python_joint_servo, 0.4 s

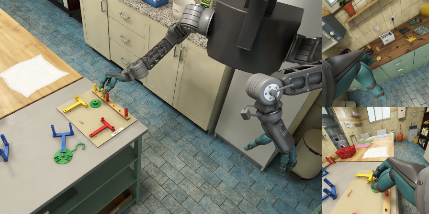R joints -48 20 27 127 -20 -63 134, 278 -586 122, 65 -25 -72, -34 -94 1, 5, tips 15 36 124, 24 55 125, 6 56 125, -10 41 57. L joints 128 24 -122 85 97 -98 127, 590 192 466, 5 -9 -99, -24 -97 7, 96, tips 15 12 123, 21 -106 124, 4 -106 125, -13 -107 122. Torso joints 509. Base. Camera 1172 71 1149, -65 -25 -72, -43 90 8
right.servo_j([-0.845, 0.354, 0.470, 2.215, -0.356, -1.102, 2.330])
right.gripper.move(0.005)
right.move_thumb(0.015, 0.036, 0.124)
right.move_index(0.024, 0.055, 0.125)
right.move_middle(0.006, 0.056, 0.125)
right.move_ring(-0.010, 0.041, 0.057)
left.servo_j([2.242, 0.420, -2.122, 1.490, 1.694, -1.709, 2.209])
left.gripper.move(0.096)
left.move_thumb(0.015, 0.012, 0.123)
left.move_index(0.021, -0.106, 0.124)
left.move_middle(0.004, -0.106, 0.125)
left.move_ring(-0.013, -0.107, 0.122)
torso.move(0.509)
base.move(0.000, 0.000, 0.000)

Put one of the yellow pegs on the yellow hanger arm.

right.servo_j([-0.713, 0.495, 0.512, 1.979, -0.234, -1.027, 2.297])
right.gripper.move(0.000)
right.move_thumb(0.017, 0.057, 0.116)
right.move_index(0.021, 0.045, 0.121)
right.move_middle(0.005, 0.046, 0.120)
right.move_ring(-0.010, 0.042, 0.056)
left.servo_j([2.242, 0.421, -2.123, 1.492, 1.694, -1.708, 2.210])
